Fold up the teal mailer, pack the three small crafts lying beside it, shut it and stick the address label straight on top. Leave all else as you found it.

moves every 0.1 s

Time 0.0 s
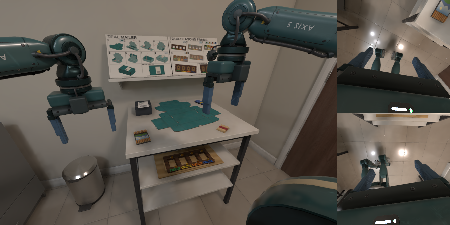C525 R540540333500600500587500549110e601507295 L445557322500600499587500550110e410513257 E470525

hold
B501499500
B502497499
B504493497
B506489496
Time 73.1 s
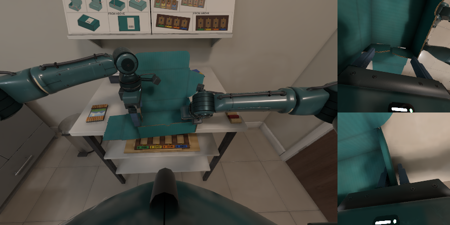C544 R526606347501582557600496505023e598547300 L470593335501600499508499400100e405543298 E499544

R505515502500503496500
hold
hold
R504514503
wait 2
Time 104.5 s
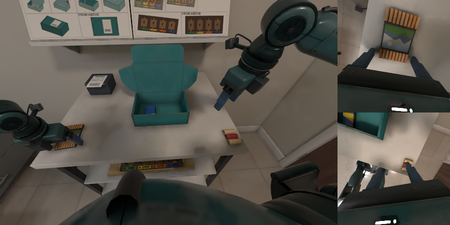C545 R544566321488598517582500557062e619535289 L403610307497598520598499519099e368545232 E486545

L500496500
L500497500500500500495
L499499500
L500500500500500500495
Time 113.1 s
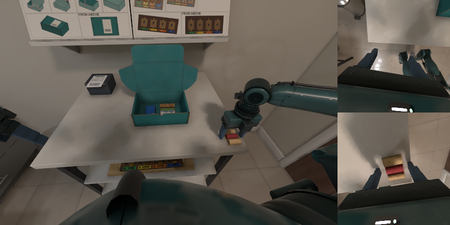C545 R563609320500600500600500509073e625544279 L416567287502598521600500491085e367535222 E486545

R500503499500500500500
L500500500
R500502499
R500499499
R500497499499500499495
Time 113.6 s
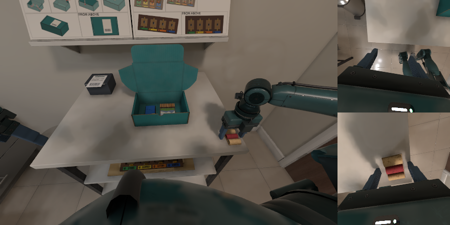C545 R563609319499600500600501509073e626544278 L416567286502598521600500491085e367536222 E486545

R500496500
hold
R500500500500500500495
R500500500
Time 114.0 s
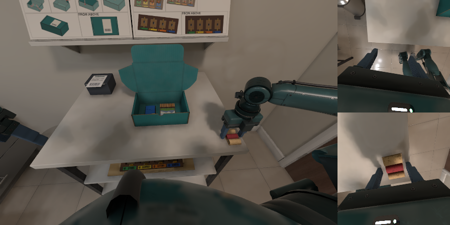C545 R563608319500600500600500509063e626544279 L416567286502598521600500491085e367535222 E486545

R500500500500500500495
hold
R500500500500500500495
hold
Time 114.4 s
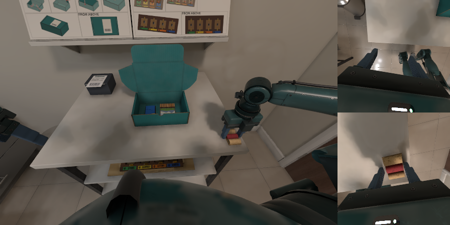C545 R563608319500600500600500509053e626544279 L416567286502598521600500491085e367535222 E486545

R500500500500500500495
hold
R500500500500500500495
hold
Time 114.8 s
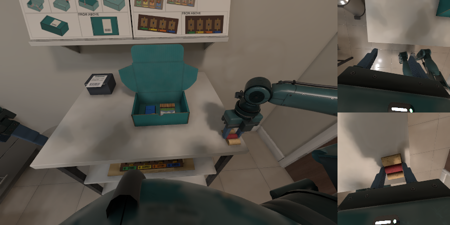C545 R563608319500600500600500509045e626544279 L416567286502598521600500491085e367535222 E486545

R500500500500500500495
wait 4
R499489500
R497478502
R487470506e494493513
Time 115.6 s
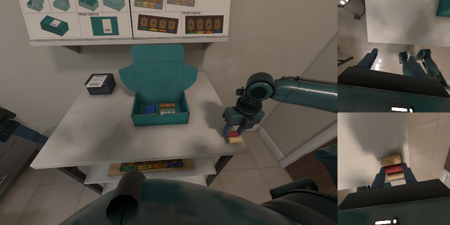C545 R563604320500600500600500509044e625543279 L416567286502598521600500491085e367535222 E486545

R476467510e486491526 Le500497498
R464470514
R455475517501501500500
R451481519
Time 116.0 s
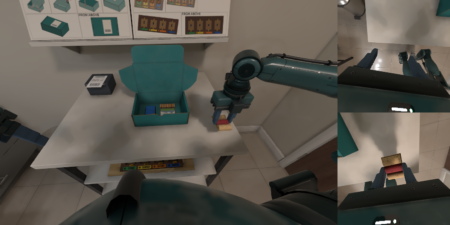C545 R550592324500600500600500509044e616540294 L416568286502598521600500491085e367535222 E486545

R449485520
R448489520e456491538
R447491520
R446493520
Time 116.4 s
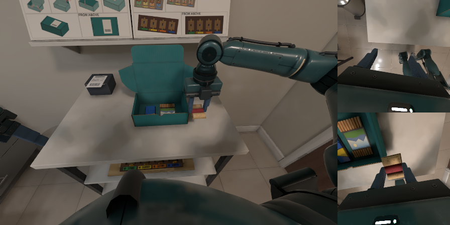C545 R524585334500600500600500508044e596537312 L416567286502598521600500491085e367535222 E486545

R446495520501501500500
R447498521
R447500521
R446502521e447496511
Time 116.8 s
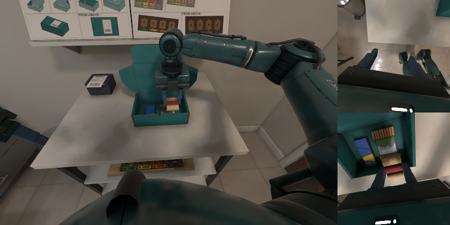C545 R500584342500600499600500507044e572536321 L416567286502598521600500491085e367535222 E486545

R448504520
R453505518
R461507515
R478505509
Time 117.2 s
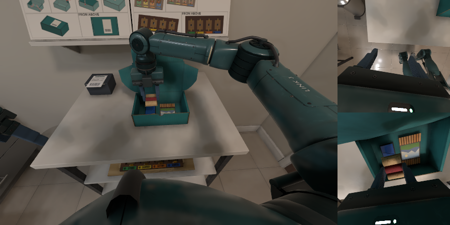C545 R480586350500600500600500507044e550536323 L416567286502598521600500491085e367535222 E486545

hold
hold
R501500501
hold
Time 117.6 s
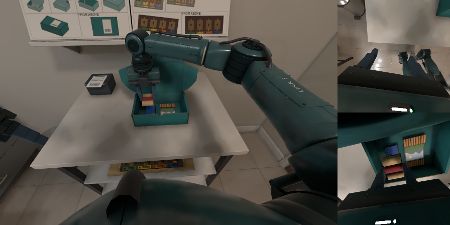C545 R478586351500600500600500507044e548536323 L416567286502598521600500491085e367535222 E486545

hold
hold
R500517498
R501532496
R501535497
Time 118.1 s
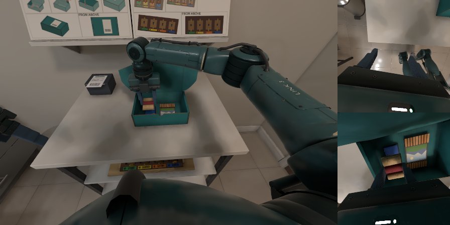C545 R478593350500600500600500507044e548540323 L416567286502598521600500491085e367535222 E486545

R500530499
R500523499e500508500
R500517500500500500514
R500508500
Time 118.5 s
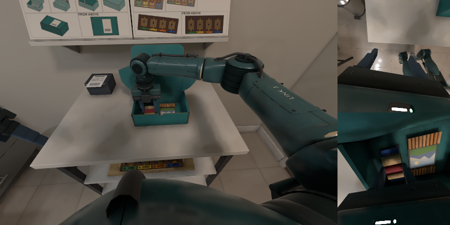C545 R478604349500600500600500507045e548544323 L416567286502598520600500491085e367535222 E486545

R500503500
hold
hold
hold
R500485499 L503496512493491500500
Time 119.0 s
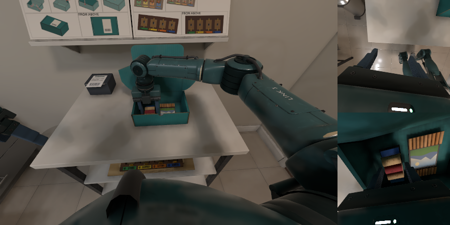C545 R478605349500600500600500507058e548545323 L416567286502598521600500491085e367535222 E486545

R500470498 L507492524485481499500
R501458498 L509490531482476498500
R503450496500498500500 L509490531482475497500e519486553
R512449497503491500500 L509490530482475496500e521478543
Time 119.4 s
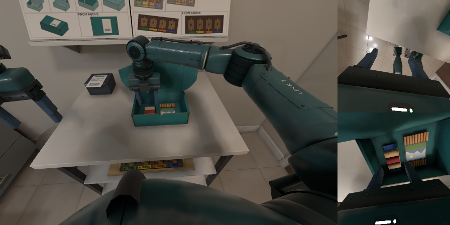C545 R479587348500600500600500508058e550537323 L419563298502600496597499524085e373530245 E486545

R522454500506482501495 L509489530482475494460e522473534
R530466502507476502500 L508489530484475492460e521482530
R533475503508473503500 L508489531485475490460e521489528
R534483504508472504495 L508490530486475489467e520492525
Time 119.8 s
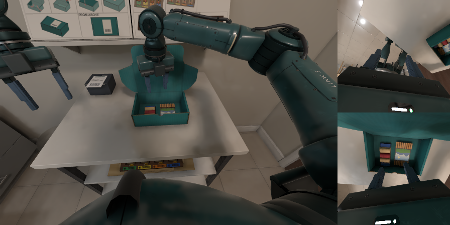C545 R489572348496599510593501536053e565529322 L423559310517595475583500555069e383521260 E486545

R535486504508472505500 L508489530487475488500e519498524
R535488504507472506495 L508490530488475486500e516505521
R534490505506471507500 L509491531490475485500e514508519
R534491505506471508497 L509490531491475484500e511512515
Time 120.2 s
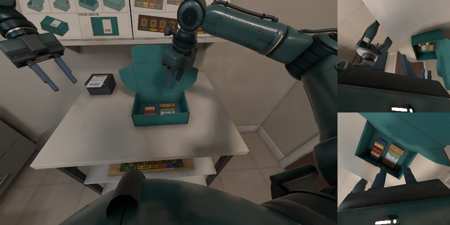C545 R506565351478596518565501576043e587531316 L427553326550581469552500585040e391522269 E486545

R534491504505471508500 L509490530493475483500
R533490504504472509500 L508490530494475482500
R531491504503473509500 L507490529496477483500
R520495503502483505500 L504494518498486490500
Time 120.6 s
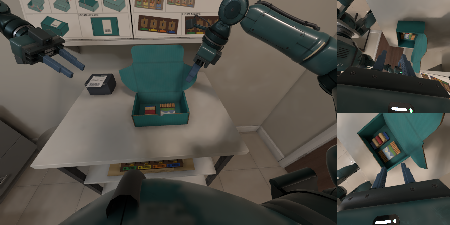C545 R521561353459591512528500596040e602537307 L430549339577562486518500598040e393528273 E486545

L501498506500495496500
hold
R500500500 L499500499500500500500
L500500500
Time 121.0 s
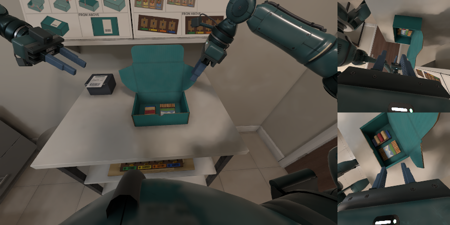C545 R523561353458590511523500597040e604537306 L431548341580559489513500599040e392529273 E486545

L500500500
E502499
E517496
E539491
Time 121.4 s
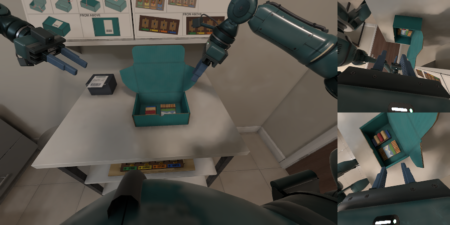C545 R524561353458590511524500597040e604537306 L431548341580559489514500599040e392529273 E486545

E556488
E553488
hold
hold
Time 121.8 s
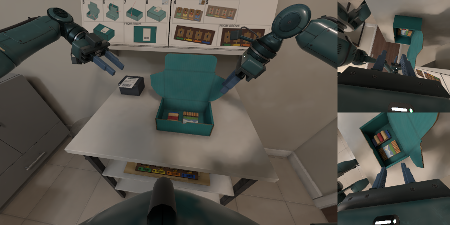C542 R551562344461590520545500589040e619538280 L459550353575559471535500593040e406530296 E499542

hold
hold
hold
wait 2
B500500497
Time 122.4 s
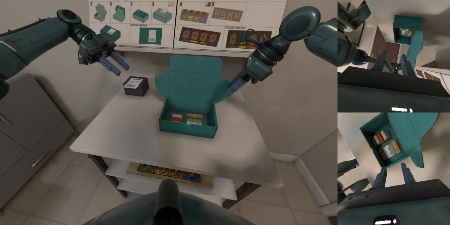C542 R554562343462590521547500588040e620538278 L461550354575559470537500593040e407531298 E500542

B501501484
B503502466
B505502452
B505502448
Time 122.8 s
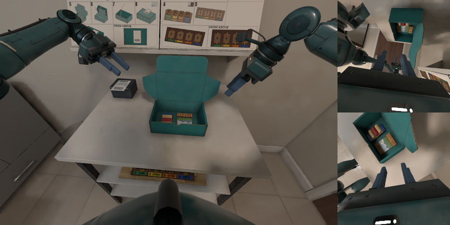C542 R554562343462590521547499588040e620538278 L461550354575559470537500593040e407531298 E500542

B505502453
B503502468
B501501487
hold
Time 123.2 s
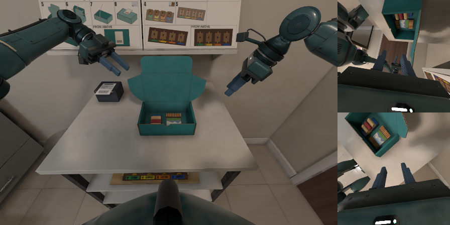C542 R554562343462590521547500588040e620538278 L461550354575559470537500593040e407531298 E500542

hold
hold
hold
hold
R496497518501490503500 L506496512498489492500
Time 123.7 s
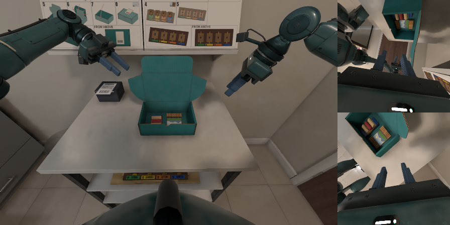C542 R554562343462590521547500588040e620538278 L461550354575559470537500593040e407531298 E500542

R492493535502481506500 L512492524496479485500e488522496
R488493541502478508500 L513491529496475482500e484532494
R486493541502478508500 L513490527498476482500e484532493
R485494537501479507500 L507492516499485489500e490519494
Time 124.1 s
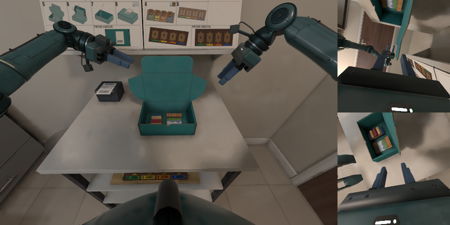C542 R549559360448585509517500599040e607539291 L466545365593537496504500600040e401541295 E500542

R484496531501481506500 L502497506
R489498518501489503500 L500499501500499499500
R496500506
R500499501501500500500
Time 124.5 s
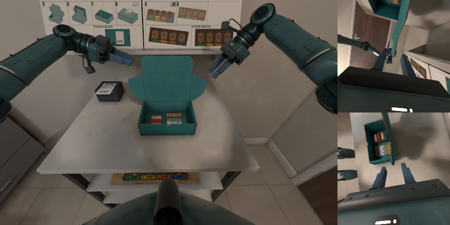C542 R545558368443582499499501600040e594537300 L467545367594534501499500600040e400543295 E500542

hold
hold
hold
hold
R490515500 L515505500
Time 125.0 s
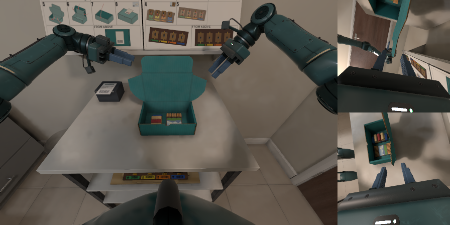C542 R545558368443582500499500600040e594537300 L467545366594534501499500600040e400543295 E500542

R481529500 L529510500
R481531501 L531511500
R484524500500500500460 L524509499501500500460
R490512500 L513504499
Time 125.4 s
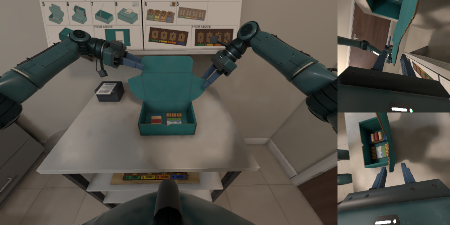C542 R538569369443582500499500600040e594543300 L478549366594534500500500600040e403546297 E500542

R497504500 L504501500500500500500
hold
hold
hold
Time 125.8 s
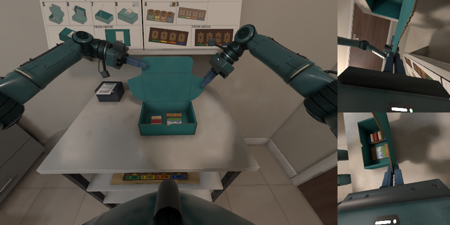C542 R536571369443582500499500600003e593544300 L480550366594534501499500600003e404546297 E500542

hold
hold
hold
hold
L500500496511501500500
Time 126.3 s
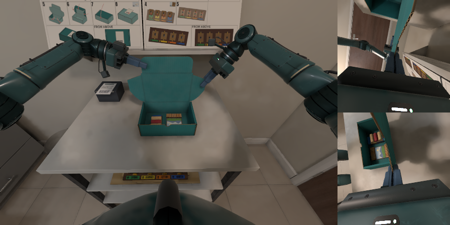C542 R536571368443582500499500600002e593544300 L480550366594534502499498600002e403546297 E500542

L500501493524501500500
L499502491535501500500
L499504490543501500500e475516479
L499507490548501500500
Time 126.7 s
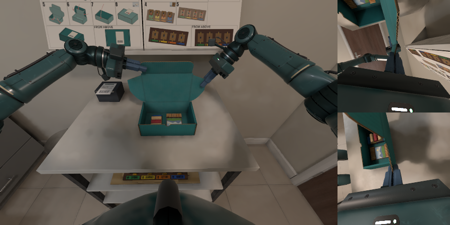C542 R536571369443582500499499600002e594544300 L480551363594531517499452588003e394552289 E500542

L499509490552501500500
L500511492553502500500
L500512495552502500500
R500500500 L500512497551501500500e509547485
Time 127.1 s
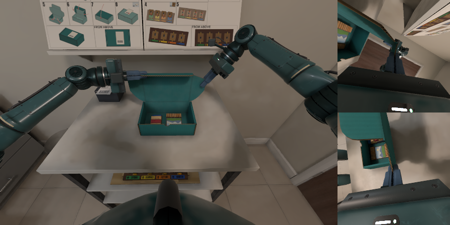C542 R536571369443582500499499600002e594544300 L480556359594507534500402519003e389568279 E500542

L500513499551501500500e518549488
L500512501550501500500e529549492
L500512504548500500500e536543497
L500510505545500500500
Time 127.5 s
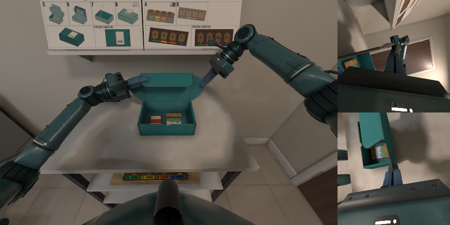C542 R536571369443582500499499600002e594544300 L480561360594482529500415448003e401589276 E500542

L500508505538500500500
L500504503523499500500
L500501501509499499500
L500499500503500499500
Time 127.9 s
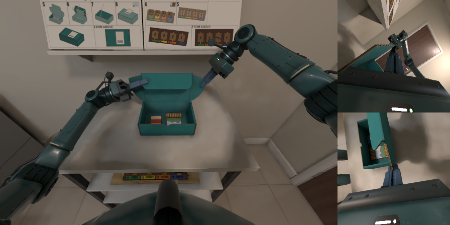C542 R536571369443582500499499600002e594544300 L480563361594475523501432426002e410594278 E500542

L500499500
hold
L500499499500500499538
L500496498489500499500
L500494496475500499500
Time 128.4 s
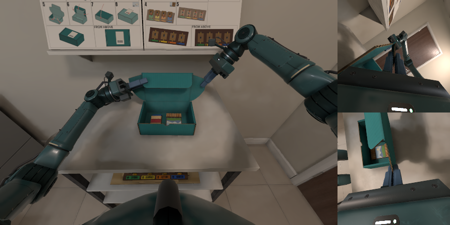C542 R536571369443582500500500600002e594544300 L480562361594476525500427431012e408594277 E500542

L500494495465500500500e468479495
L498491494460500500500e463468497
L482491490463500500500e461465492
L465493486471501501500e462468484
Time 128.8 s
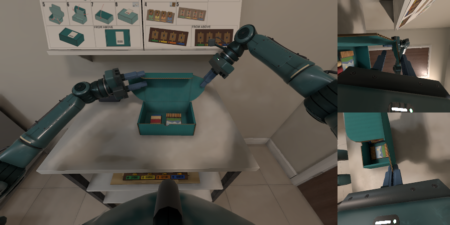C542 R536571369443582500499500600002e593544300 L479559359594491533500403474041e393582274 E500542

L463496488491507508500
L470499492513515516500
L475501497524520520500
L478501499526521521500
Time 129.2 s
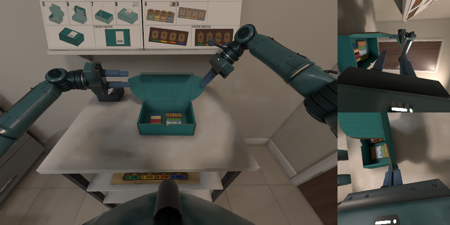C542 R536571369443582500499500600002e593544300 L462558354598512518517406471040e388573276 E500542

L482501501526521521500
L486501503526520521500
L490502505526520521500
L493502507526520521500
